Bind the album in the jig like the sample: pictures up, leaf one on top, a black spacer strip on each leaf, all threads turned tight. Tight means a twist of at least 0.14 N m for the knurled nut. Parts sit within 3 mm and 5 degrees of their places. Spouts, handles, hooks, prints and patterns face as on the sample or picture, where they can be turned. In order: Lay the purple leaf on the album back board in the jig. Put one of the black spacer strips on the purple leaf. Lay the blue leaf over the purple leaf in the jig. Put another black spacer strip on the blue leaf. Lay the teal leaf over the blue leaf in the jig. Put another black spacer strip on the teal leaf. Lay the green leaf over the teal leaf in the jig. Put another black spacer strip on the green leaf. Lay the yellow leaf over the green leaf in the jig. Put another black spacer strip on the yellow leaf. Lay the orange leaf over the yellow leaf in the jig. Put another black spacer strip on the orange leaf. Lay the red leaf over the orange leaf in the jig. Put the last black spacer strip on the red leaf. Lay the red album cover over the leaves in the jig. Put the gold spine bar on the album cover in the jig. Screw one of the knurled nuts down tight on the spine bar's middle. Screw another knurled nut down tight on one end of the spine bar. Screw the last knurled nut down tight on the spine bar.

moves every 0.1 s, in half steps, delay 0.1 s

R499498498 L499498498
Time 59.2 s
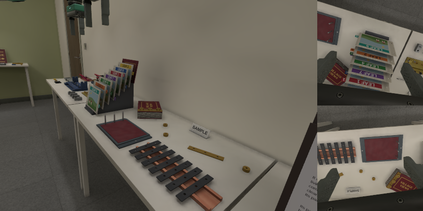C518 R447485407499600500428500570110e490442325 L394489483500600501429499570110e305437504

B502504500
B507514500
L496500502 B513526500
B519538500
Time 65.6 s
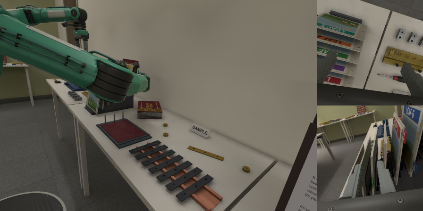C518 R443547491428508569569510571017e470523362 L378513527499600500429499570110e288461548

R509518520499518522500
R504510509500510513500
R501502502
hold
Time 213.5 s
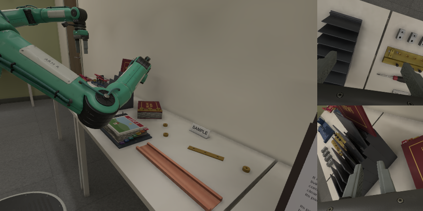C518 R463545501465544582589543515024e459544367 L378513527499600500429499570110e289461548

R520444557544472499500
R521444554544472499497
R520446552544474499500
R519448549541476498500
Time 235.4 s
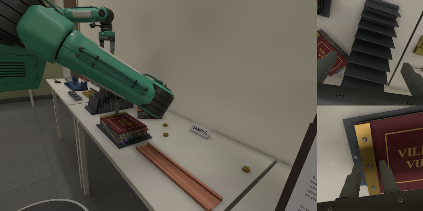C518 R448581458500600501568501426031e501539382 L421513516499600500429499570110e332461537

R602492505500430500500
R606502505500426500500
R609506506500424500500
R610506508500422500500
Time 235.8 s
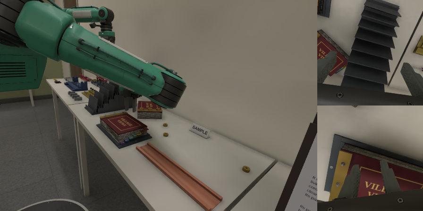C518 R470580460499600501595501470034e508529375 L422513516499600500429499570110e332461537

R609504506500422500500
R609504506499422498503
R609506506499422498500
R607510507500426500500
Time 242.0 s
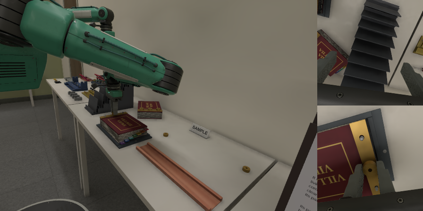C518 R446584457500600500450500587023e508522387 L421513516499600500429499570110e332461537

R499500498500604500500
R499500498500604500500
R499500498500604500500
R498500496500604500500
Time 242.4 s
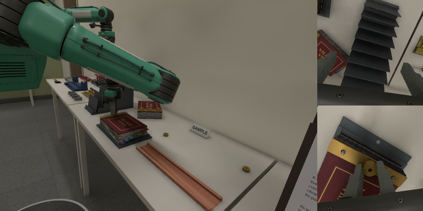C518 R446584457500600500526500596023e505529385 L421513516499600500429499570110e332461537

R498500496502604499500
R499500498502602499500
R499500498500604500500
R499500498500604500500
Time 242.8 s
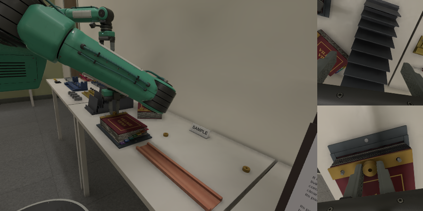C518 R446584457499600500587500550023e502537383 L421513516499600500429499570110e332461537

R499500498502604499500
R499500498502604499500e489520494
R499500498500604500500e492512497
R499500498500604500500e499502498
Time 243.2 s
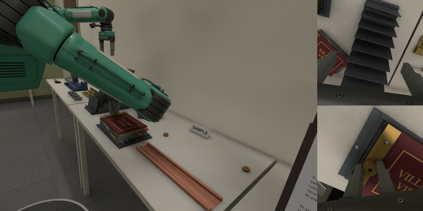C518 R446584457499600500597501474023e498543381 L421513516499600500429499570110e332461537

R501500497502604499500e496506497
R501500497500604500500e500500500
R501500497500604500500e501500502
R501500497500604500500e503496501
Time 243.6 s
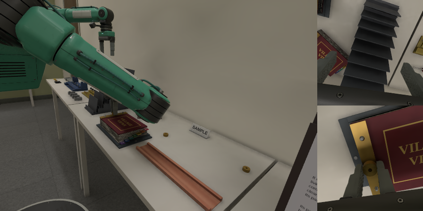C518 R446584457499600500550501413023e498544381 L421513516499600500429499570110e332461537

R500500496500604500500e497504499
R500500496500602500500e498502501
R500500496500596500500
R500500496500560500500
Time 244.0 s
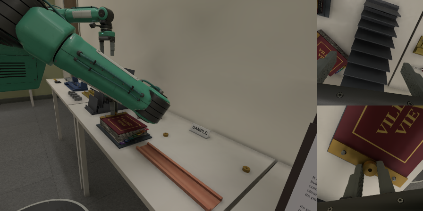C518 R446584457499600500475500403023e498545381 L421513516499600500429499570110e332461537

R500500496500522500500
hold
hold
R501498497500500500500
hold
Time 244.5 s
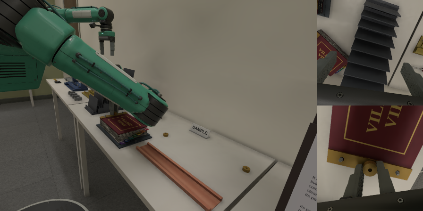C518 R446584457499600500458500409023e496547380 L421513516500600500429499570110e332461537

hold
hold
R501498497500498500510
R501498497500498500506
hold
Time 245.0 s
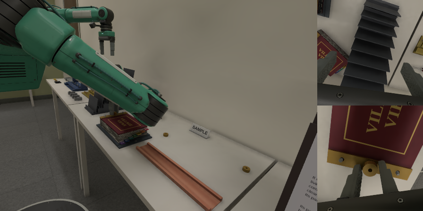C518 R446584457499600500458500409033e496547380 L421513516500600500429499570110e332461537

hold
R499498498500484500500
R498500496500444500500
R498500496500410500500
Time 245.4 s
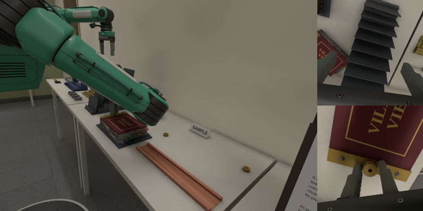C518 R446584457499600500468500405029e497546380 L421513516499600500429499570110e332461536

R499500498502398499500
R501498497500396500500
R501498497500396500500
R500498500500396500500
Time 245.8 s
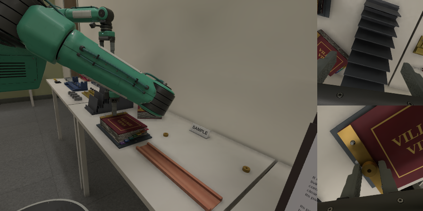C518 R446584457499600500542500409029e501539382 L421513516499600500429499570110e332461536

R499498498500396500500
R499498498500396500500
R499498498501396502500
R499498498500396500500
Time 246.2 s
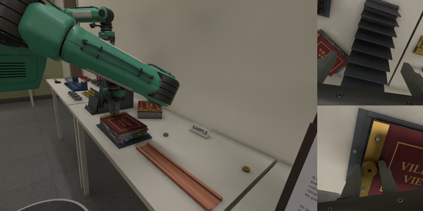C518 R446584457500600500594500466029e505531384 L421513516499600500429499570110e332461537

R499498498500396500500
R499498498500396500500
R499498498500396500500
R499498498500396500500
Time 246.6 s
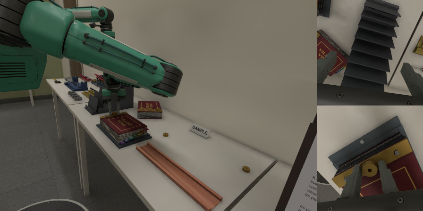C518 R446584457500600500591500542029e507524386 L421513516499600500429499570110e332461536

R499498498500396500500
R499498498500396500500
R499498498500396500500
R499498498500396500500
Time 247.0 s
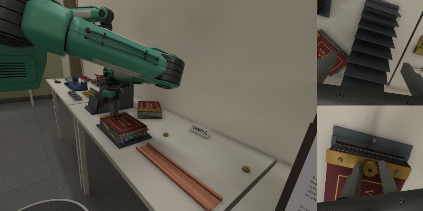C518 R446584457500600500534500594029e509517389 L421513516499600500429499570110e332461536

R499498498500396500500
R499496498500396500500
R499498498498396501500
R499498498500396500500
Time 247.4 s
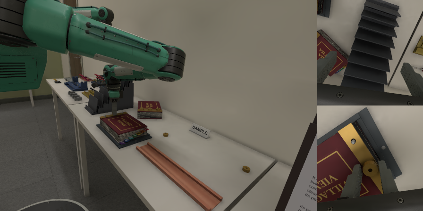C518 R446584457499600500458499591029e510511391 L421513516499600500429499570110e332461536

R499498498500396500500e501468513
R499498498500396500500
R502498499500396500500
R501500497499396498500
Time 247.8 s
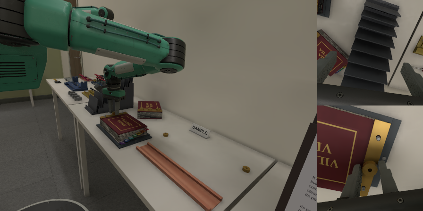C518 R446584457499600500406499534029e510505393 L421513516499600500429499570110e332461537

R499498498499398498500
R497498499500412500500
R499498498500452500500
R501498497500486500500
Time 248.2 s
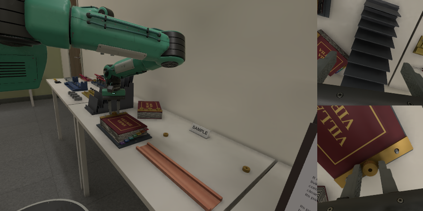C518 R446584457499600500406499467029e510500395 L421513516499600500429499570110e332461537

hold
R499498498500500500471
hold
hold
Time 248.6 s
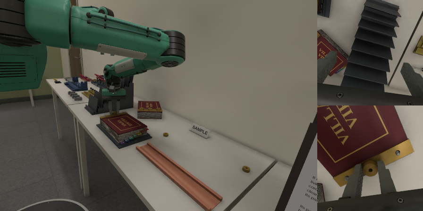C518 R446584457499600500406499465023e510500396 L421513516499600500429499570110e332461537

hold
R501498497502518499500
R501498497502560499500
R499500498500594500500
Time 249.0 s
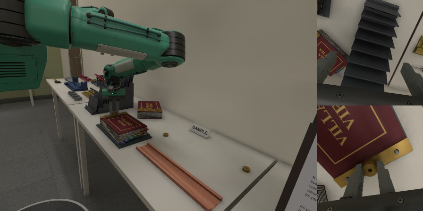C518 R446584457500600500403500476023e510500395 L421513516499600500429499570110e332461537

R499500498500604500500
R499500498501606502500
R498500496500608500500e500522491
R500500496500606500500
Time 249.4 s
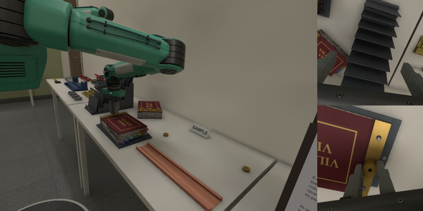C518 R446584457499600500415499552023e510506393 L421513516499600500429499570110e332461537

R498500496500606500500
R500500496500608500500
R501500497502608499500
R501500497502608499500
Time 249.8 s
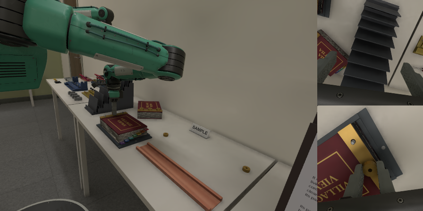C518 R446584457499600500478500598023e510511391 L421513516499600500429499570110e332461537

R501500497500608500500
R501500497500606500500
R501500497502606499500e496526491
R501500497502608499500
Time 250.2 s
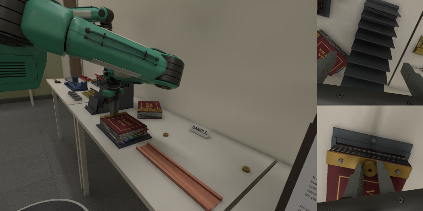C518 R446584457499600500555501583023e509518389 L421513516500600500429499570110e332461537

R501500497500608500500
R501500497502608499500
R500500496502608499500
R500500496500606500500
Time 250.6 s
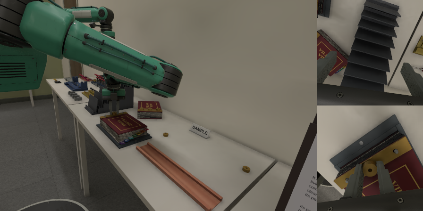C518 R446584457499600500599501517023e507524386 L421513516500600500429499570110e332461536

R500500496500608500500
R501500497500608500500e488530493
R501500497500606500500
R501500497500606500500
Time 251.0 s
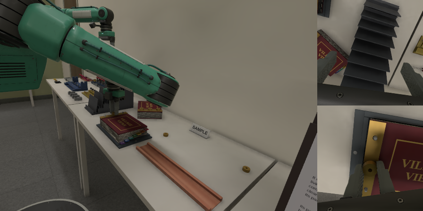C518 R446584457499600500580501440023e505532384 L421513516500600500429499570110e332461536

R500500496500608500500
R500500496500608500500
R500500496500606500500
R500500496500608500500
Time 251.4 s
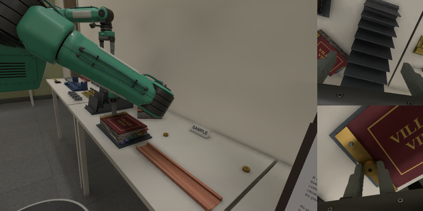C518 R446584457499600500512501401023e501540382 L421513516500600500429499570110e332461536

R500500496500606500500
R500500496500590500500
R500500496500548500500
R500500496500514500500
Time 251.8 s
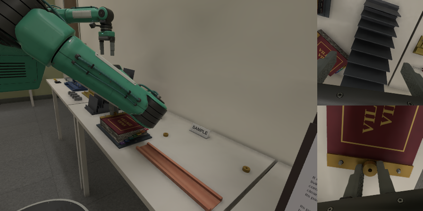C518 R446584457499600501445500416023e495548380 L421513516500600500429499570110e332461536

hold
hold
R501498497500500500500
hold
hold
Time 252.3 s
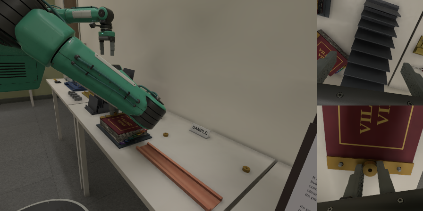C518 R446584457499600500443500418023e495549379 L421513516500600500429499570110e332461536

hold
R501498497500500500500
hold
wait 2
R501498497500498500510
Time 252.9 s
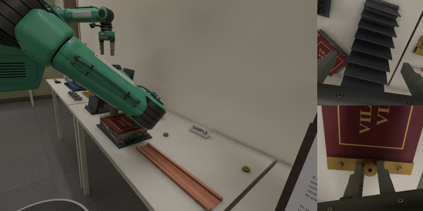C518 R446584457499600500442500418023e495549379 L421513516500600500429499570110e332461536

R501498497500498500506
R499498498500494500500
R497500499500458500500
R498500496500418500500
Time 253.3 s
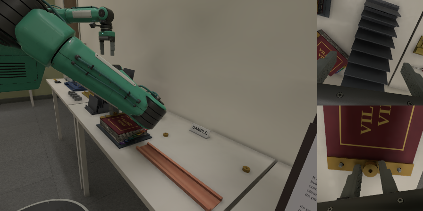C518 R446584457499600500454500411029e496548380 L421513516499600500429499570110e332461536

R499498498500400500500
R499498498500396500500
R499498498500396500500
R499498498500396500500
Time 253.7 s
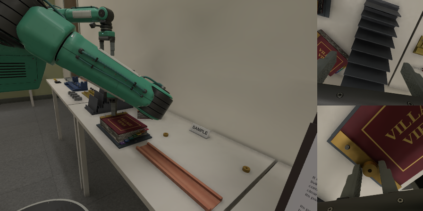C518 R446585457499600500519500402029e500542382 L421513516499600500429499570110e332461536

R499498498500396500500
R501498497501396502500
R499498498501396502500
R499498498500396500500
